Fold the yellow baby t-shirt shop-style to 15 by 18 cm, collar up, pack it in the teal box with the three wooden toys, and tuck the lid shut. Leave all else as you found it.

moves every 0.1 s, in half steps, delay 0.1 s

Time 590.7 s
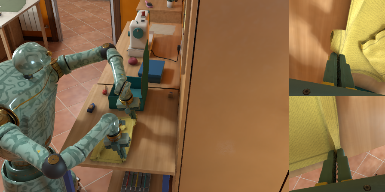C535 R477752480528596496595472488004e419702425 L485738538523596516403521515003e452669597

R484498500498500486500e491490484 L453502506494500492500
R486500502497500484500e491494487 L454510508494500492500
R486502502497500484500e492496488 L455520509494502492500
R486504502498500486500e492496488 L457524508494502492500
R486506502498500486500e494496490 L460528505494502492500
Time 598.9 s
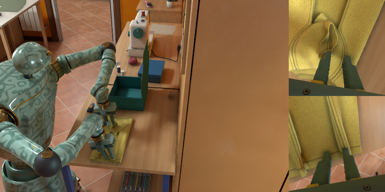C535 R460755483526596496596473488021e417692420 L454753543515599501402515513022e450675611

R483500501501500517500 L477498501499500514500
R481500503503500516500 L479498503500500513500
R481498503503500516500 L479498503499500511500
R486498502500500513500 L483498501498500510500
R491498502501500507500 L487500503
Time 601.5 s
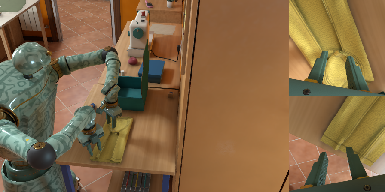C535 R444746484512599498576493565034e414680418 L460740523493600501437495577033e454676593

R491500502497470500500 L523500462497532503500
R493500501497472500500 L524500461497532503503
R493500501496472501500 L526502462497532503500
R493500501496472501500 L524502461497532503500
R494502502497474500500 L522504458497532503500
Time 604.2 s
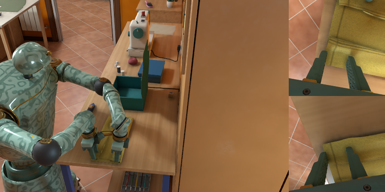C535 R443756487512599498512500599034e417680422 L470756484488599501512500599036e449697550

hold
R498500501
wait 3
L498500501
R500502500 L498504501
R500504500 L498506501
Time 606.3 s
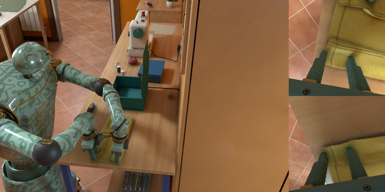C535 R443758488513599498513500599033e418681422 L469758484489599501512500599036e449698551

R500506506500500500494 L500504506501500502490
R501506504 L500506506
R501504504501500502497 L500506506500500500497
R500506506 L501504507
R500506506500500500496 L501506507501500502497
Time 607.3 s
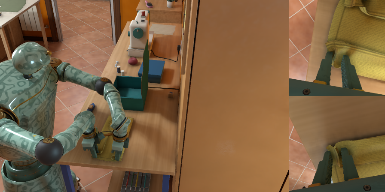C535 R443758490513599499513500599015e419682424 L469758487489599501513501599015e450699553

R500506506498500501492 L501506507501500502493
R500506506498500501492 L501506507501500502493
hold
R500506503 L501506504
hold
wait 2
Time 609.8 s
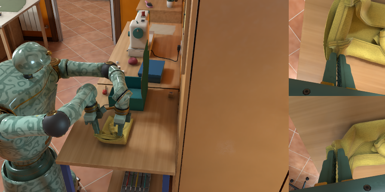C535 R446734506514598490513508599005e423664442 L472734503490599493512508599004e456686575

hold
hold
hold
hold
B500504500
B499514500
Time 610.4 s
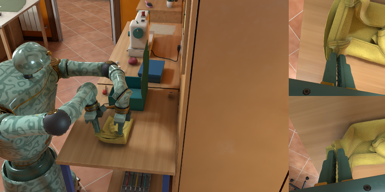C535 R446734506514598490513508599005e424664443 L472734503491599493512508599004e456686576

B498528500
B497540500
B496548500
B496551500
B496549500
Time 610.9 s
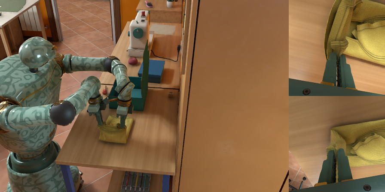C535 R448734526514598490513508599005e427665465 L475734522490599493512508599004e459686598

B497542500
B498531500
B499517500
hold
hold
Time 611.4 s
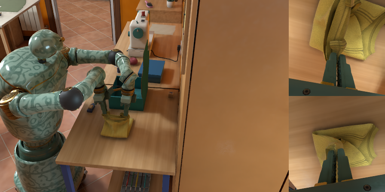C535 R451734543514598490513509599005e428664479 L477734539490599492512509599004e461686612

hold
hold
hold
hold
R500504506 L500504506500502500500
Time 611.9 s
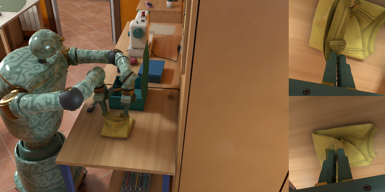C535 R451734542514598490513508599005e429664478 L477734539490599493512508599004e461686612

R500512513499502498500 L500510513499504498500
R503518519496504498500 L501518520499506498500
R502522524496504498500 L502522524499508498500
R504526526496504498500 L505524525499508498500
R504528523495504497500 L503526521499508496500
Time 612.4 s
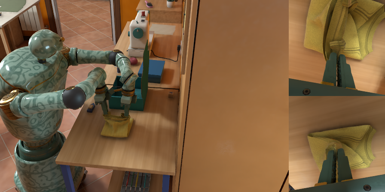C535 R451738547515598487516511598005e431667486 L478738543491599492517509598004e461691617

R504528520495504497500 L501528520499508496500
R503528519496504498500 L503530519497508497500
R503530519496504498500 L503530516497506497500
R501530517497504497500 L502530514498506494500
R500522513497502497500 L501522510
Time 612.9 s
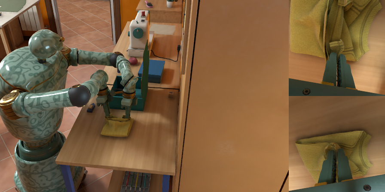C535 R453747552516597482520515597005e434671495 L479747548494599491524510597004e461697623

R501514507 L500514506499502498500
R500506503 L500506503499502498500
R498502501500500500500
hold
hold
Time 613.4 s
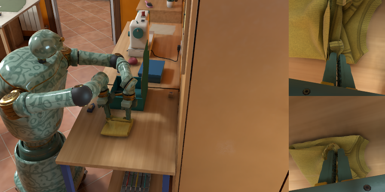C535 R453750553517597480521516597005e434673496 L479750549496599490526511596004e460699624

R500500500500500500512 L500500500500500500514
R498500501500500500515 L498502501500500500517
R498500501502500499500 L498502501502502499500
R498500504504500499503 L498500504506504498500
R500502506507500499500 L501500507509506495500
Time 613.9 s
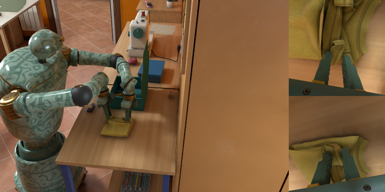C535 R453750554517597482521514597023e434673496 L479750550496600492527509596021e460699623

R501504510510500499500 L501502510512508495504
R500504513512500498500 L500504513515510495500
R500504513515500495500 L502502514513508497500
R502502514516502497500 L500502516514508498500
R501502517516502497503 L500502516513508500500
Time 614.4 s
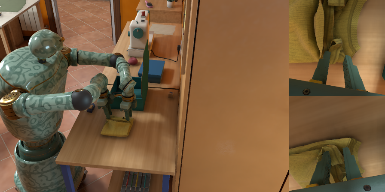C535 R453751557519598493521503598023e434677492 L479751553499600504535496594025e461697621

R501502517516502497500 L500502516513508500500
R500502516517502496500 L501502517513508500500
R501502517517500496500 L501500517514508498500
R501502517516500497500 L501500517516508500500
R500502518516502497500 L500502518514508501500
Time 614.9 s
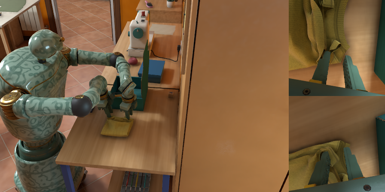C535 R454752562522597508522487597026e434682488 L480752558501599517542484589025e461694618

R501500520516502497500 L500502518513508500500
R501500520516500497500 L500500518513508500500
R501502517516500497500 L501500517513506500500
R500502513513500497500 L502500514510504499500
R501500510509500498500 L501500510506504500500
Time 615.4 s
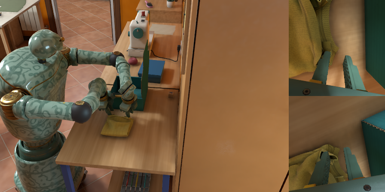C535 R455753566525595521523473594026e434687484 L481753563502596528548475584025e461693617

hold
hold
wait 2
L498498501
R497492505504504499503 L497492505506500498504
R495480515510508499500e500510497 L493480516510500494500
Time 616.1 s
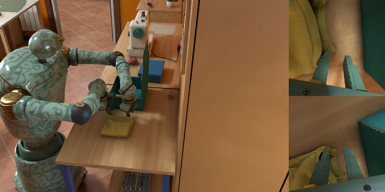C535 R455752567526594524523470593029e434688484 L481752564503595530548472583028e461692617

R490472516513516500504 L492472515510500494505
R485472507510526502500 L495472507506500495500
R478474495508532506500 L496474493502498499500
R477476488506534508500 L496478483498494501500
R477480480505536509503 L495482478497492503503
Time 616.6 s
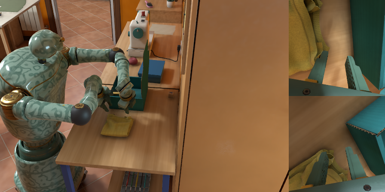C535 R450745568528592525546464581033e434687482 L480745564505594534546467583033e461685615

R478484477505536509500 L494486474496492501500
R479486476505534509500 L494488471496492501500
R479488473503534510500 L494488468494490502500
R481490472503534510503 L496490467494490502500
R482492473505534509500 L494492468494490502500
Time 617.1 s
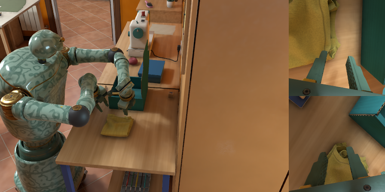C535 R445741561528594521573466559039e433687478 L478742556500595530539472588036e461683609

R484492472505534509500 L493492467494490502504
R487494472505534509500 L494494468494492502500
R491496474505534509503 L495496473496492501500
R495496475506534508500 L496498474497492503500
R496496477505536506500 L498498476495494504503
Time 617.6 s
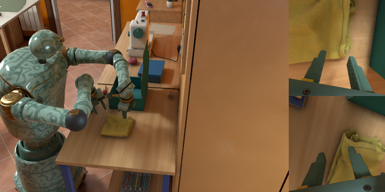C535 R442740554526595517590470531042e431688472 L477741548496596526532476592040e459683603

R496498477505536506500e493516485 L498498476495494504500
R497500479506534508503 L499498477495494504500
R497498479508534506500 L502498477497494505500
R496498480507534505500 L503500476497494505503
R496498480507534505500 L505498478495494504500
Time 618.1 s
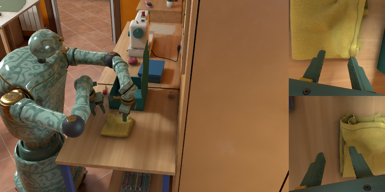C535 R441740548526595515597475497045e428692468 L478741541490597523528481594046e458684596

R496498480507536505503 L503498479497494503500
R497498481507536505500 L502498480498494504500
R497498481507534505500 L503498482498494504503
R497498481508534503500 L504498480497494505500
R496498483508534503500 L503498482498496504500
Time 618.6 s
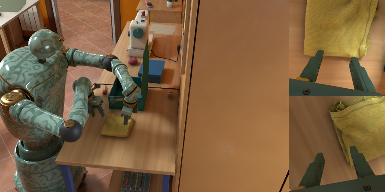C535 R441739543526596514591480464048e426695463 L479741536484597519523485596049e456685590

R497500484507534505500 L501498483498496504500
R497500484507536505503 L503498485498496504500
R497498484508536503500 L501500486500496503500
R497498484510534505500 L498500486501496502500
R498500486508534506500 L498498488501496502500
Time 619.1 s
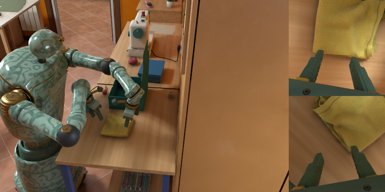C535 R440739538526596513575488434051e424698460 L479741531480596518520486597049e452686583

R500502487508534506500 L498500491
R504502489508534503500 L498502491500498500500
R505502488508534503500 L495502491501496502500
R507504486508534506500e492524494 L496502493
R509506489508534506500e494520492 L496504493501498502500
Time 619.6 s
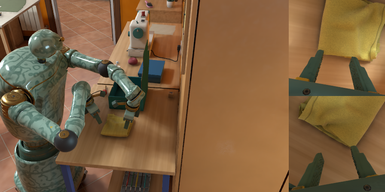C535 R441740534525596512550498413051e421703458 L479741529478596519517485597049e450687578

R511508491510534505500e492506491 L496504495
R512508490510534505500e491502489 L496504495500498500500
R512508490510536505500 L495506494500498500500
R515510490508536503500 L495508494500498500500
R516512491508534503500e495506494 L496510495500496500500
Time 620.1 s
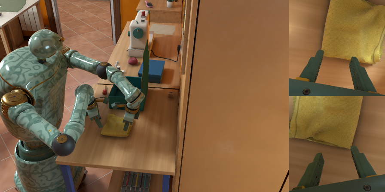C535 R445743531524596512518508402051e419706455 L478743527477595519516485598049e449688576

R518516493508534503500e495504494 L493514495
R518522493507534505500e493510495 L489522496500498500500
R518524493507530505500e495510497 L489524496500498500500e501522504
R515520495505522503500e496506495 L492518499500496500500
R509512498503512500500e497502497 L494512500
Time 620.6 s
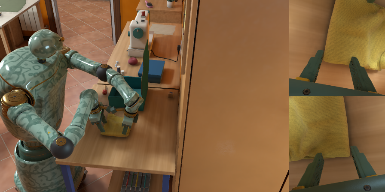C535 R450749529524596512489515402051e418708454 L476749526476595518513485598049e449693577

hold
L497500500
R498500501500500500500
hold
R498502501 L500502500
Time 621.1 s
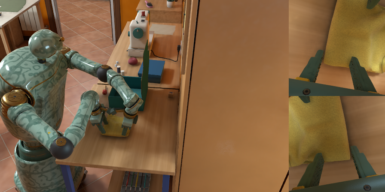C535 R450750529524596512487515402051e418708454 L475750526476595518512485598049e449693577

R497508500 L498508501
R499516498 L497516500
R499522498 L499524498
R497522497 L497522497
R499516498 L497516497
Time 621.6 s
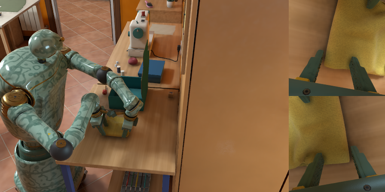C535 R450754529524596512488515402051e417711454 L475754526476595518512485598049e448696576

R497510500 L500508500
hold
L498500501
hold
hold
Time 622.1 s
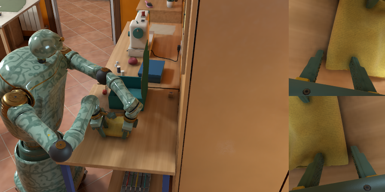C535 R450756529524596512488515402051e416711454 L475756526476595518512485598049e448697576

hold
R501500502 L499500498
R501502502 L497504500
R498504501 L497506503
R498506501 L498506501
R501506502 L498504501
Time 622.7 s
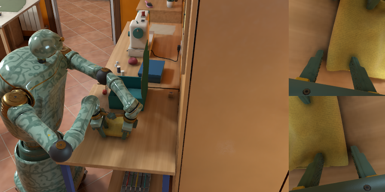C535 R450757529524596512488515402050e416712454 L475757526476595518512485598049e448697576

R501504502 L498504501
R501504502 L498504501
L498504501
hold
R501506502
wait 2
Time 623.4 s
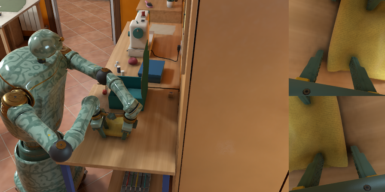C535 R450757529524596511488515402051e416712454 L475757526476596518512485598049e448697576

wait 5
L497504503
R501504504503500500495 L497506505500500500497
R501504507 L498504507
R502504509502500499494 L499504508501500502495
R502504509 L499504508
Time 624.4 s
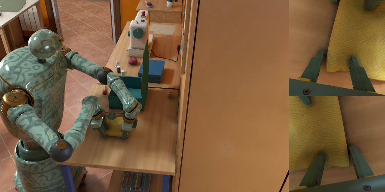C535 R450757530524596512488515402041e417712455 L475757527477596518512485598042e449697578

R501504507502500499494 L500504506500500500494
R501504507 L501504507
R501502507500500500495 L501504507500500500495
R501504507 L499504508
R501504504500500500495 L500506506498500501496
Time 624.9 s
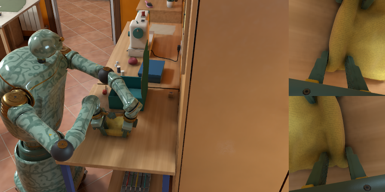C535 R451757531525596512487515402032e417713456 L475757528477596518512484598031e450697580

R501504504 L500506506
R501504504498500501495 L500504506501500502494
R500504506 L501504507
R501506504500500500495 L501506507500500500495
R500506506 L501506507
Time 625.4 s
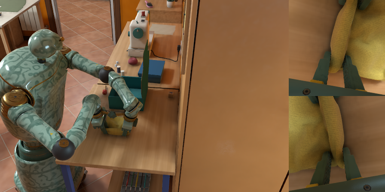C535 R451757533525596512487516402019e418713457 L475757529476595519512484598021e451697581

R500504506498500501495 L501506507498500501494
hold
R500506503498500501492 L500506503500500500492
R498506501500500500492 L500506503500500500492
R498506501500500500495 L500506503500500500494
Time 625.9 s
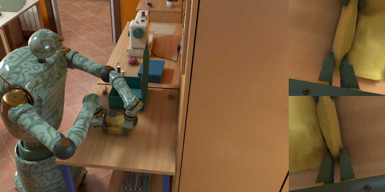C535 R451757534525596512487516402011e419713458 L475757530476595518512484598012e452697583

R500506503500500503495 L500506503500500500494
R498506501500500503495 L500506503500500500495
R500506500498500501495 L500506503500500500495
R500508500498500501495 L500506503500500500495
R498506501
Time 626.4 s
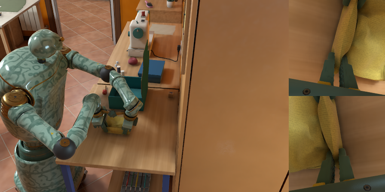C535 R451757534525596512487516402009e419713458 L475757531477595518512484598010e452697583

hold
hold
R497494500500500500500e505486496 L500492503
R497478500e509468495 L500476503
R496462501499500498500 L501460504500500503500
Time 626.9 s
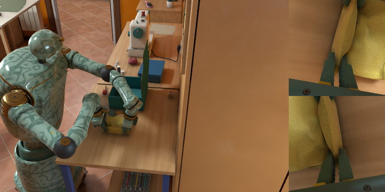C535 R451755534525596512487516402008e420709458 L475755531477595518512484598009e453696584

R494448502 L498446504
R493442504500498500500 L495442507
R491442502500496500500 L495442510500498500500
R487444503500492500500 L493444514501492502500
R485446505500488500500 L489444515501488502500
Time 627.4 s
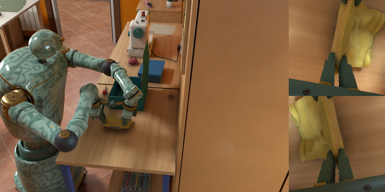C535 R449740535525596513490516402008e422700458 L474740533475595517510485598009e455687587

R484448506500484500500 L486446520501484502500
R481452506500482500500 L483450523500480500500
R485464505500484500500 L484462519500484500500
R488478502498488501500 L489476512501488502500
R494490500 L494488505
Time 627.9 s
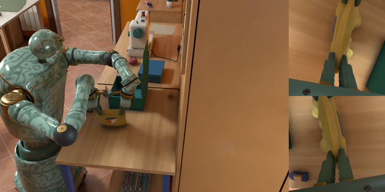C535 R446729536524596516504515401008e423693458 L471729537473595514496484599009e457679596

hold
R498498501
hold
hold
R497498500500498500500 L498498501499498498500
R495494497500492500500 L494494505497494500500
